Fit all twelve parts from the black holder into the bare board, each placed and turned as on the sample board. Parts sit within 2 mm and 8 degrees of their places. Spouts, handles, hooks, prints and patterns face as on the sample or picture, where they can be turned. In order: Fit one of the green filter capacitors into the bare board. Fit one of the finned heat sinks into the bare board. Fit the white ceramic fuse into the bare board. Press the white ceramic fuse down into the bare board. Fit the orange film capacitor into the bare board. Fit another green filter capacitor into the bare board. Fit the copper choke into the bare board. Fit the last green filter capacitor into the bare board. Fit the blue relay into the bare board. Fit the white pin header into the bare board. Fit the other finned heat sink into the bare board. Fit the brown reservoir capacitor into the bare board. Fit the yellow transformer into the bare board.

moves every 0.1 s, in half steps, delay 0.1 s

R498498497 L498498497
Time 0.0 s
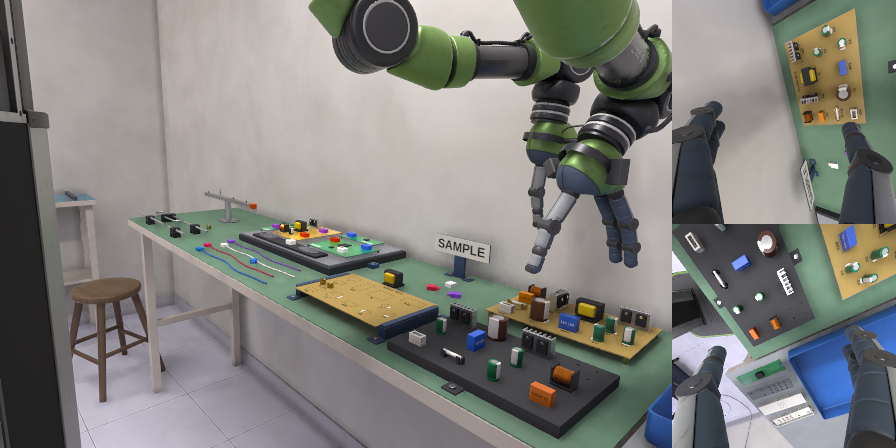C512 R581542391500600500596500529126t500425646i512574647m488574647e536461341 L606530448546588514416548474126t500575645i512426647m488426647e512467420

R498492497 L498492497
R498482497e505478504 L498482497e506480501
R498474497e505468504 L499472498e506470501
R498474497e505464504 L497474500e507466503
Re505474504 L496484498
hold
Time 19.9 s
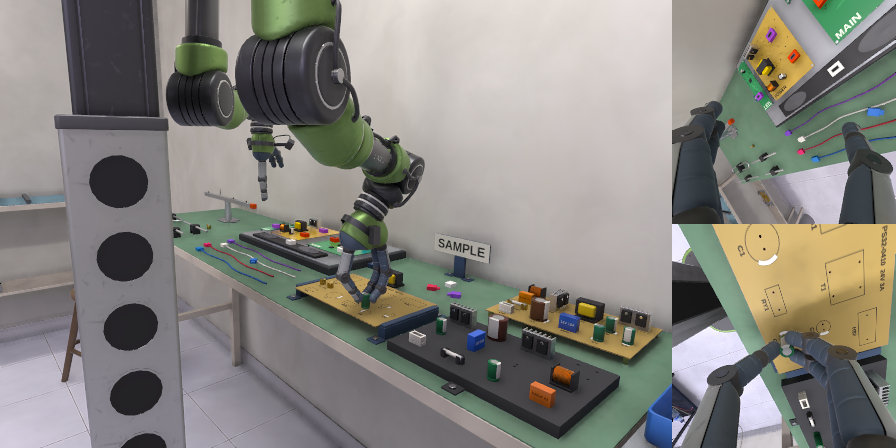C512 R513574442503600501589497545005t500488645i512510647m488512647e488488379 L454534566509584554486555417126t500575645i512426647m488426647e436487466

R502504496500498500500
R502506496
R500508497
R499508498
R497508500
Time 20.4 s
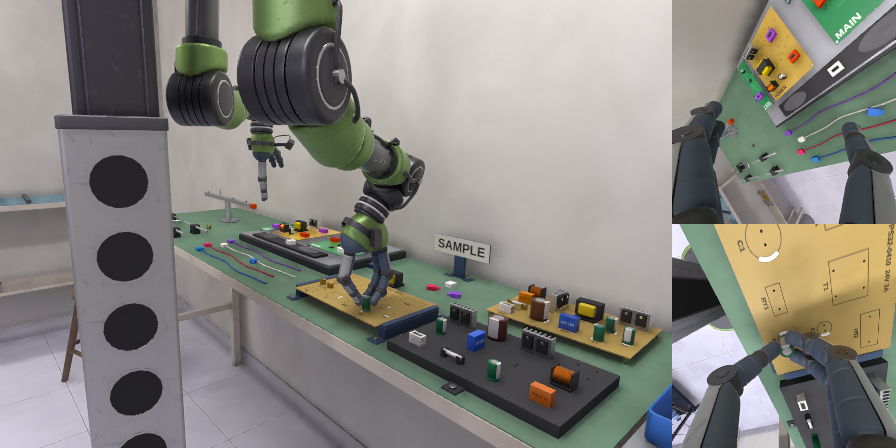C512 R514575442503600501589497546005t500488645i512510647m488512647e488488380 L454534566509584554486555417126t500575645i512426647m488426647e436487466

hold
Rt500506498i500497499m500493498
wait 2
Rt500503499i500498500m500496499
Rt500501500i500499500m500499500
Rt500499500i500501500m500501500
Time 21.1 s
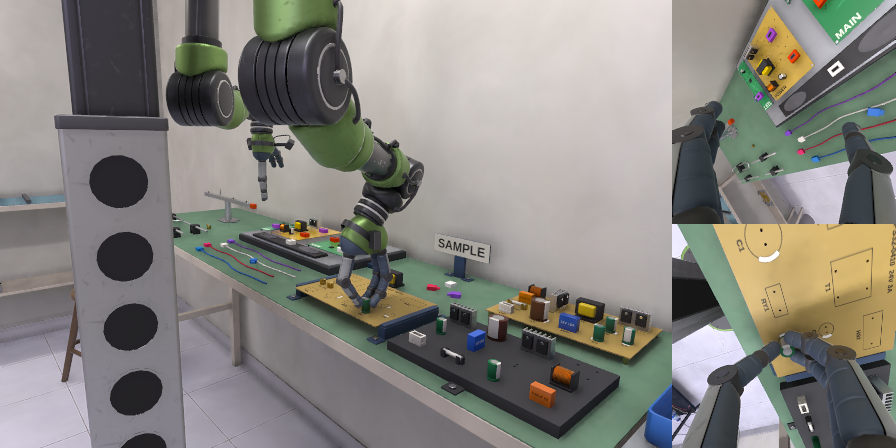C512 R513576442503600501589497546005t500488646i512509647m488513648e489488380 L454534566509584554486555417126t500575645i512426647m488426647e436487466

Rt500497500i500503500m500503500
Rt500496499i500505499m500504499
Rt500492500i500511500m500508499
Rt500491500i500515500m500510499
Ri500515500m500509499
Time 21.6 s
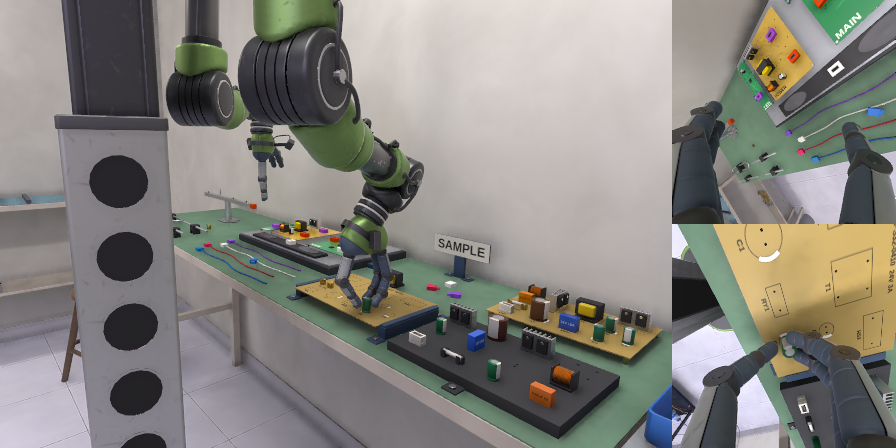C512 R513576442503600501589497546014t500484645i512512646m488518647e489488380 L454534566509584554486555417126t500575645i512426647m488426647e436487466

Ri500512500m500506499
Ri500506500m500502499
R499498498i500499501m500498500
Ri500496501m500496501
hold
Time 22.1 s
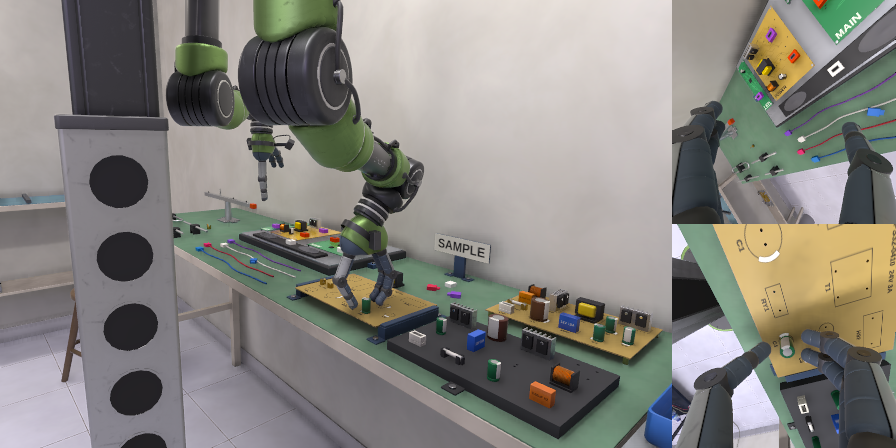C512 R513576442503600501589497546033t500477646i512527646m488526646e489488380 L454534566509584554486555417126t500575645i512426647m488426647e436487466

R499498498i500497500m500498500
R500490497
R503474498502500499500
R523462494505496496500
R553456489508492494500
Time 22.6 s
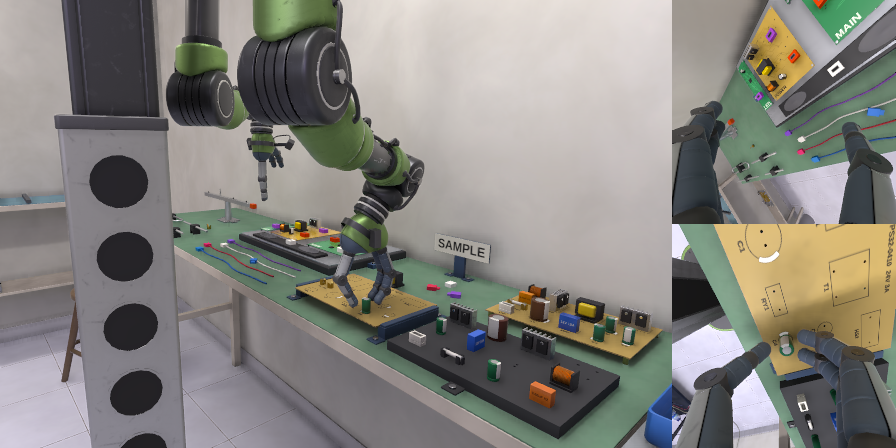C512 R514575442503600501589497546029t500477646i512523647m488522647e488488379 L454534566509584554486555417126t500575645i512426647m488426647e436487466

R588464481509488491500
R614476477509484489500
R627486475506482488500
R633494473505482489500
R631500473501482492500
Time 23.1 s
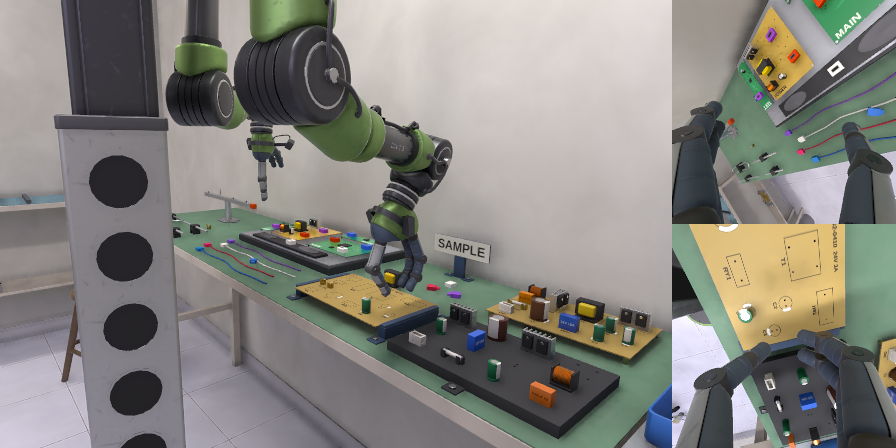C512 R530569439508599507584490553029t500477646i512523647m488522647e488488380 L454534566509584554486555417126t500575645i512426647m488426647e436487466

R623504476498484494500
R604508480496486498500
R577510487496492501500
R547512491495494504500
R524510495495498504500
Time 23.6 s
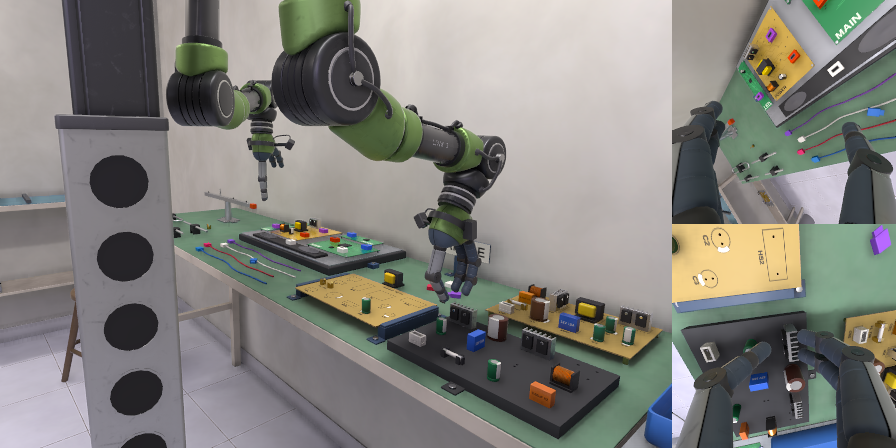C512 R553569435509599508578488561029t500477646i512523647m488522647e497488389 L454534566509584554486555417126t500575645i512426647m488426647e436487466

R508508497
hold
hold
hold
hold
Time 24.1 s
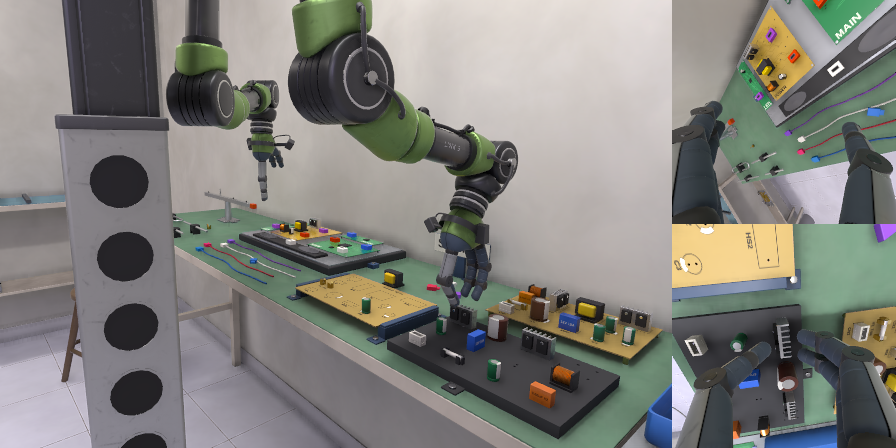C512 R556571435508600506578490562029t500477646i512523647m488522647e501487392 L454534566509584554486555417126t500575645i512426647m488426647e436487466

R499508498496500505500
R499516498493500510500
R500524500489500513500
R502526499491500511500
R502524499493500507500
R499520498
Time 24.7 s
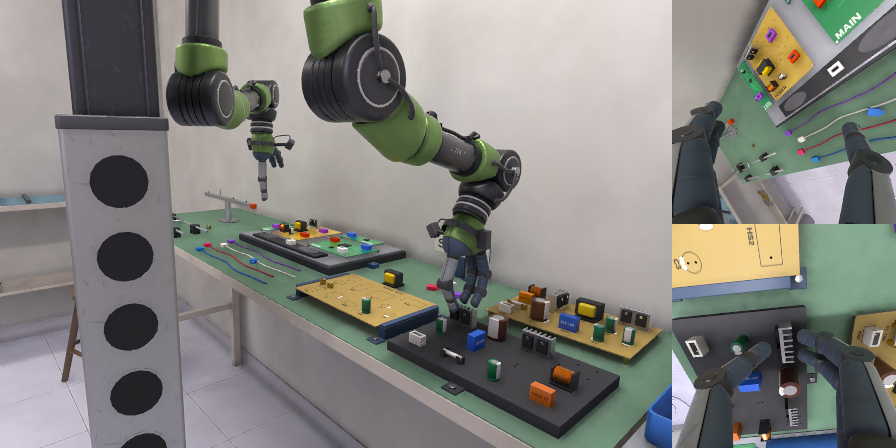C512 R556574435502600501578498563029t500477646i512523647m488522647e506486395 L454534566509584554486555417126t500575645i512426647m488426647e436487466

R499514498
hold
hold
hold
R499500498
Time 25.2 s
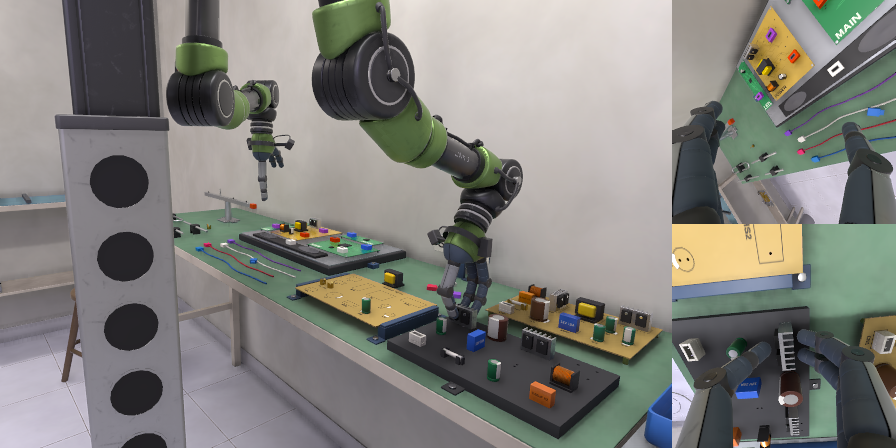C512 R556577435500600500578500563029t500477646i512523647m488522647e508486397 L454534566509584554486555417126t500575645i512426647m488426647e436487466

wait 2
Rt500506500i500494500m500495500
hold
Ri500494500m500495500
Rt500506500i500494500m500495500
Rt500506500i500494500m500495500
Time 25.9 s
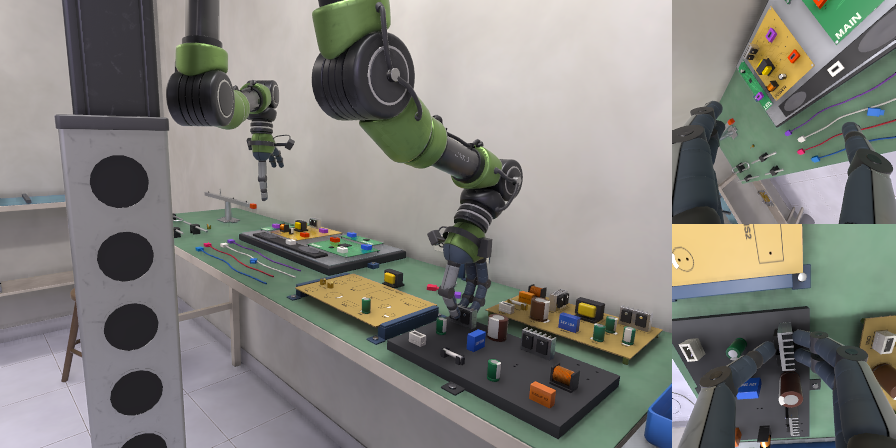C512 R556577435500600500578500563018t500482646i512517647m488518647e508486397 L454534566509584554486555417126t500575645i512426647m488426647e436487466

Rt500501500i500499500m500498500
Rt500504498i500496498m500497499
Rt500507497i500494497m500495498
Rt500510496i500492497m500494498
Rm500494497
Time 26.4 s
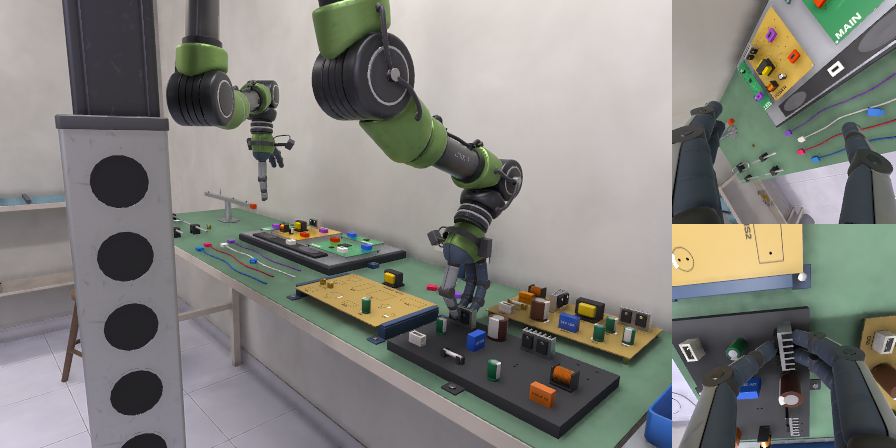C512 R556577435500600500578500563015t500484646i512516647m488516647e508486397 L454534566509584554486555417126t500575645i512426647m488426647e436487466

R499494498502500499500i500492497m500493497
R497484500504500495500
R487472509507500493500m500493498
R467460529511500487500
R445460554512500489500
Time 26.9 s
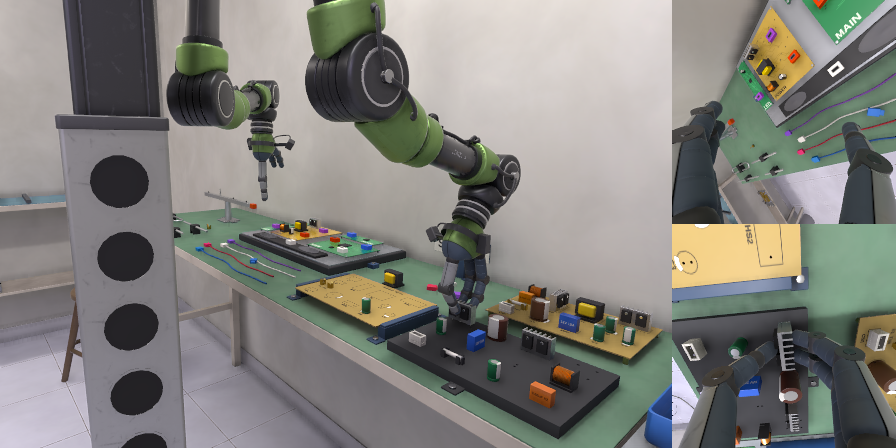C512 R556575435503600502578497562014t500484645i512516647m488516646e506486396 L454534566509584554486555417126t500575645i512426647m488426647e436487466

R424472579510498493500
R417486590506498501500
R421500589499500506500
R437508570494500509500
R459512546491500509500
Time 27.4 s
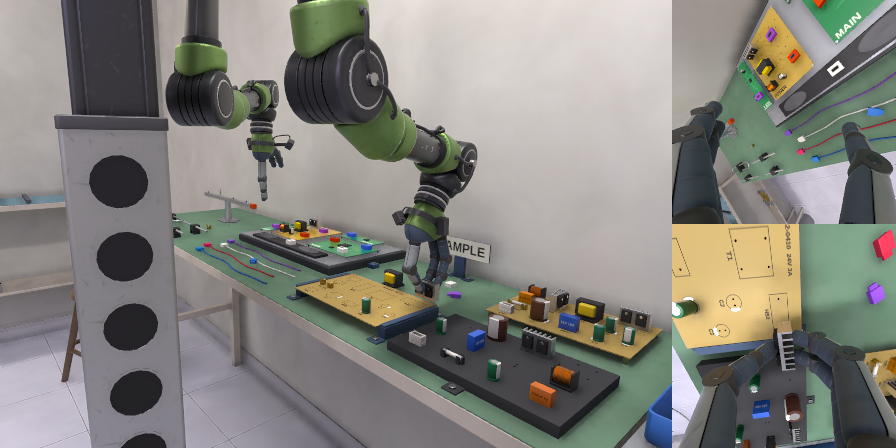C512 R542571451506600505578492563014t500484645i512516647m488516646e500487394 L454534566509584554486555417126t500575645i512426647m488426647e436487466

R478512524493500507500
hold
R494504499498500504500
hold
hold
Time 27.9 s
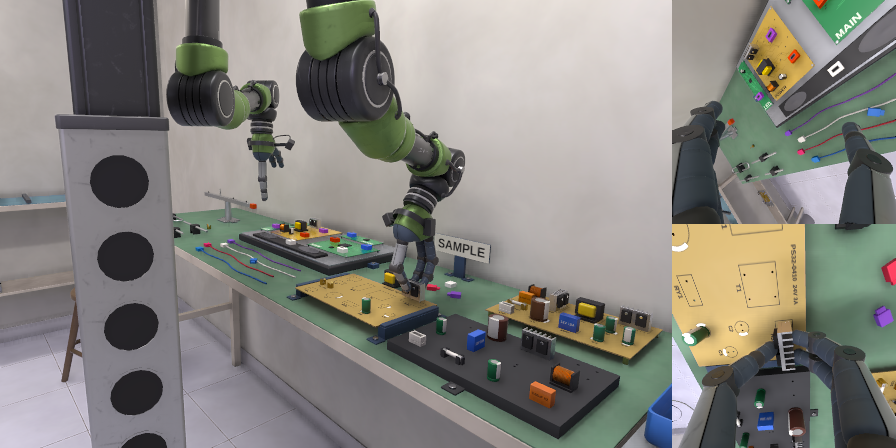C512 R538573455501600501578498563014t500484645i512516647m488516646e503486400 L454534566509584554486555417126t500575645i512426647m488426647e436487466

hold
R500502500500502500500
R502504499497502500500
R500506497
R501506494
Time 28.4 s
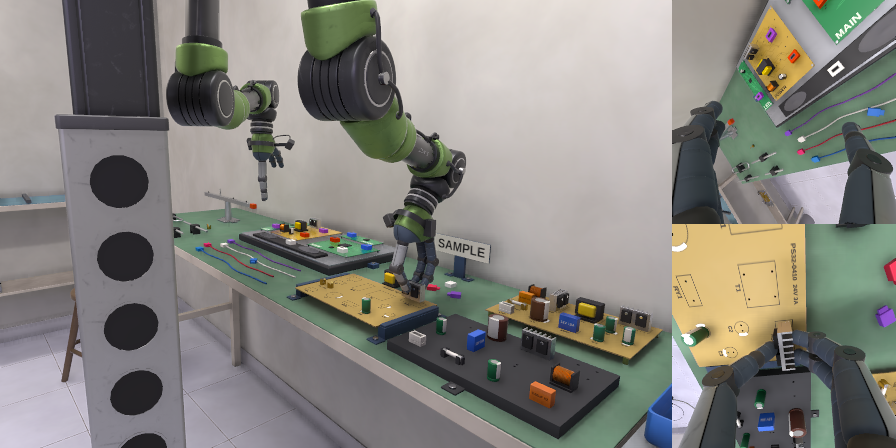C512 R538574455501600501578499562014t500484645i512516647m488516646e503486401 L454534566509584554486555417126t500575645i512426647m488426647e436487466

R499506496
R500506497
R499506498
R499506498
hold
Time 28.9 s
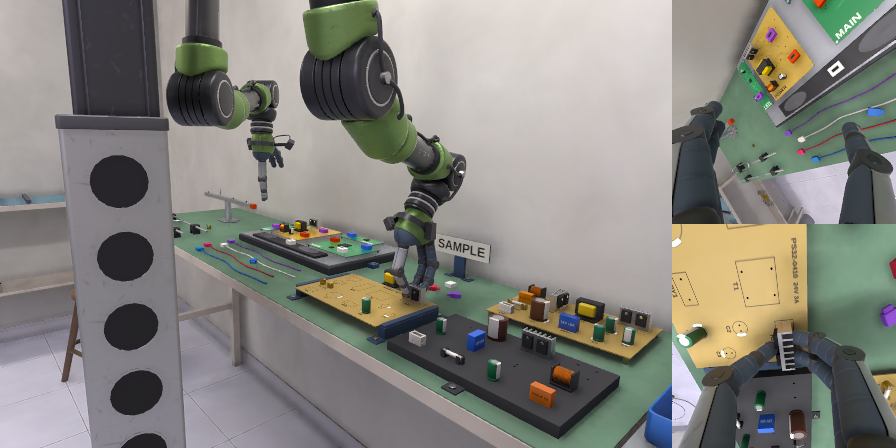C512 R538575455501600500578499562014t500484645i512516647m488516646e504486402 L454534566509584554486555417126t500575645i512426647m488426647e436487466

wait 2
R499500498t500507497i500494498m500495498
Rt500502499i500498499m500498499
R499498498t500499500i500501500m500501500
Rt500498500i500502500m500502500
Rt500497500i500503500m500503500
Rt500496500i500504500m500504500
Rt500494500i500505500m500505500
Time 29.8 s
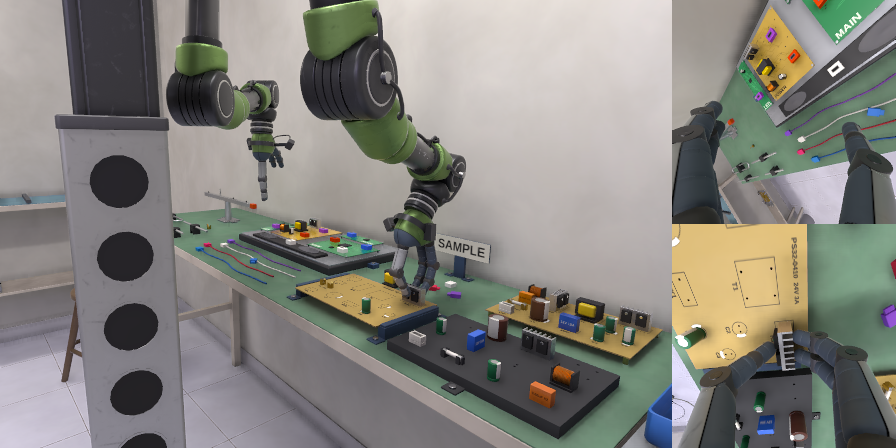C512 R538575455501600500578499562019t500482645i512518647m488518646e504486402 L454534566509584554486555417126t500575645i512426647m488426647e436487466

hold
hold
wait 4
R499498498
R499496498502500499500
R498484497505500496500
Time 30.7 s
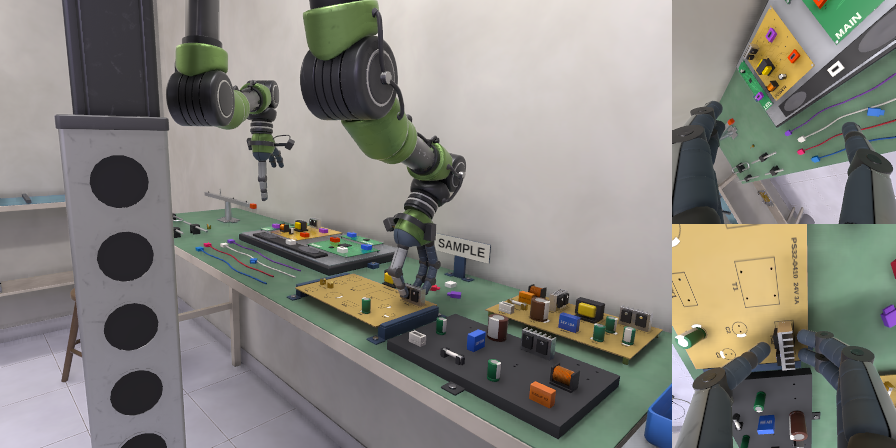C512 R538575455501600500578499562030t500476645i512523647m488523647e504486402 L454534566509584554486555417126t500575645i512426647m488426647e436487466

R499470491510498493500
R499458471516490488500
R500454448518480484500
R503462419514468482500
R505472398508460484500
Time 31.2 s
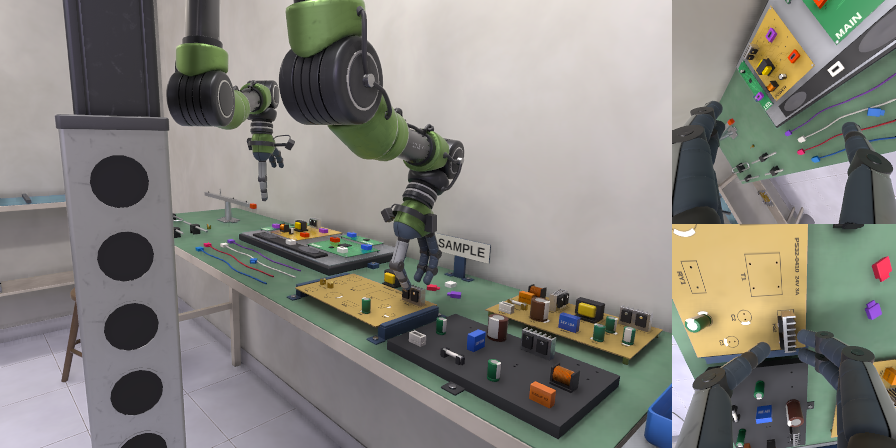C512 R538569451507599509574489566030t500476645i512523647m488523647e498488393 L454534566509584554486555417126t500575645i512426647m488426647e436487466

R508484384499454488500
R508492378491454491500
R508498378485454496500
R510500380483454500500
R510504380482454506500
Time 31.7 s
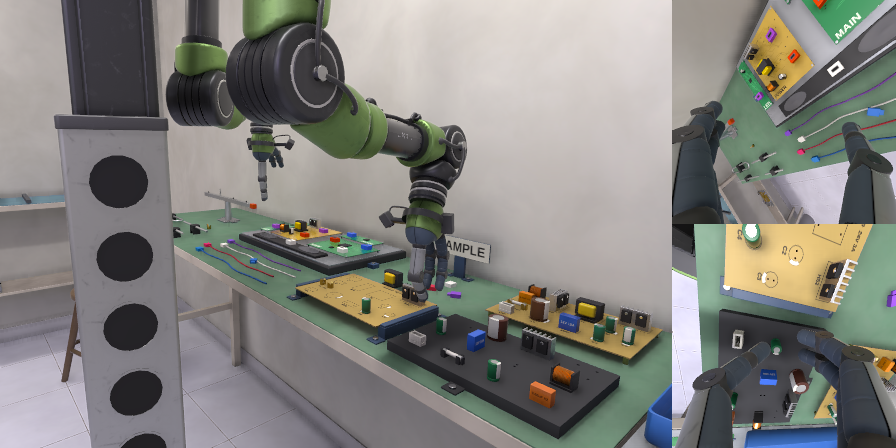C512 R540566428511599510550486586030t500476645i512523647m488523647e486488378 L454534566509584554486555417126t500575645i512426647m488426647e436487466

R511512381483454507500
R508528391484454509500
R508540408487458509500
R505548435489468508500
R505546462493478507500
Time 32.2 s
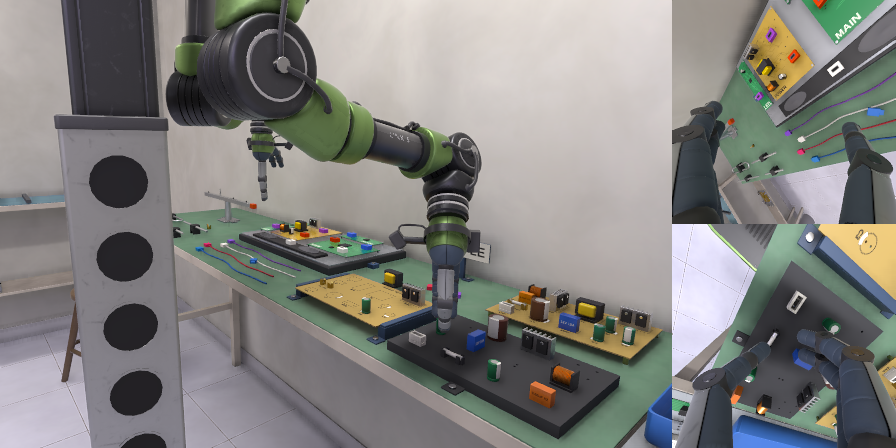C512 R542571407503600503521497598030t500476645i512523647m488523647e478487374 L454534566509584554486555418126t500575645i512426647m488426647e436487466

R503536483
R501524494
R499512498498498501500
hold
R499502498
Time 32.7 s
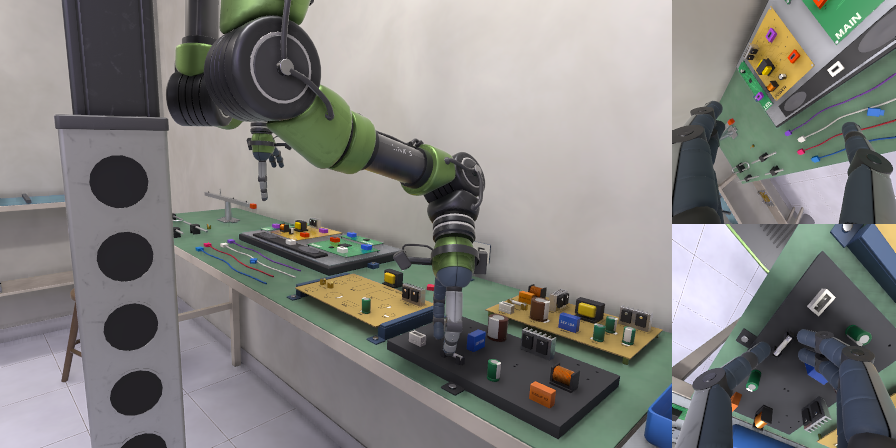C512 R542577403500600500514500599030t500476645i512523647m488523647e479487376 L454534566509584554486555417126t500575645i512426647m488426647e436487466

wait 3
Rt500503501m500497501
hold
Rt500504501
Rt500505500m500497500
Rt500506500m500496500
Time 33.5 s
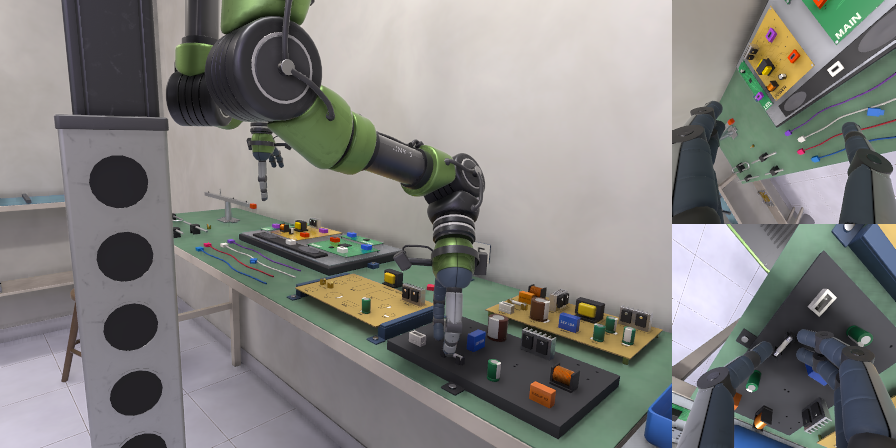C512 R542577403500600500514500599026t500479646i512523647m488521647e479487376 L454534566509584554486555417126t500575645i512426647m488426647e436487466

Rt500506499m500496500
Rt500505499m500496500
Rm500496499
Rm500495500
Rt500501500m500496500
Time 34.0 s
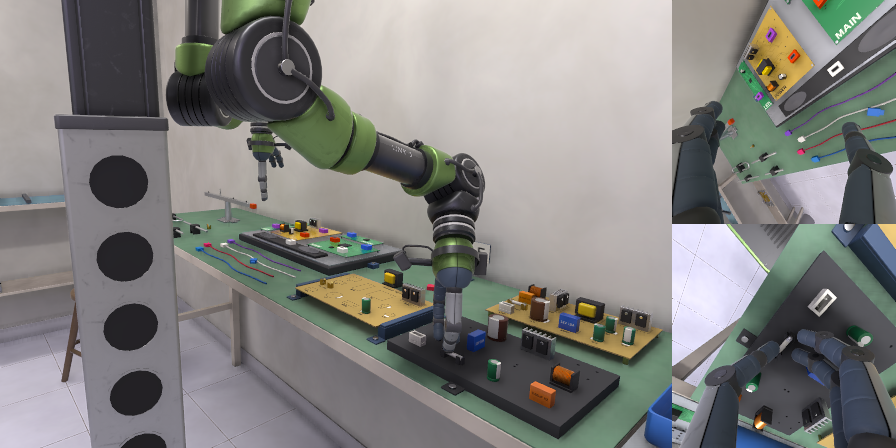C512 R542577403500600500514500599015t500487646i512523647m488515647e479487376 L454534566509584554486555417126t500575645i512426647m488426647e436487466

Rm500497500
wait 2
R498504497
R498508497
R498514497
R499516498
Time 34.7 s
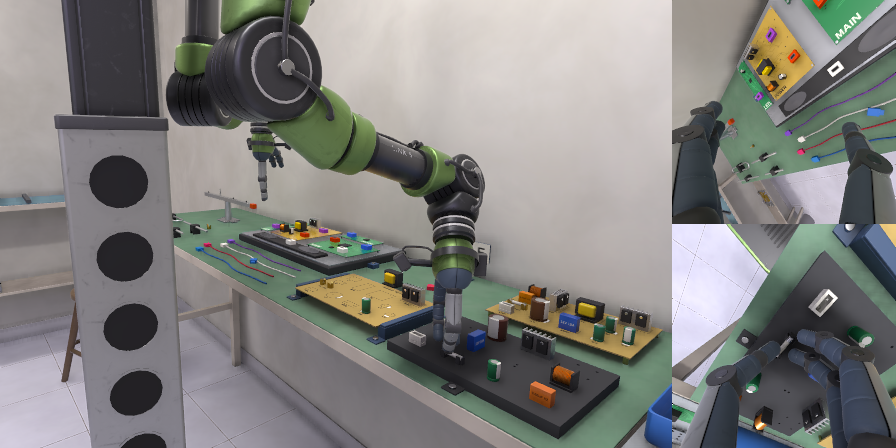C512 R542577403500600500514500599013t500487646i512523647m488512647e479487376 L454534566509584554486555417126t500575645i512426647m488426647e436487466

R499516498
R499514498
R499510498
R499508498m500500499
hold
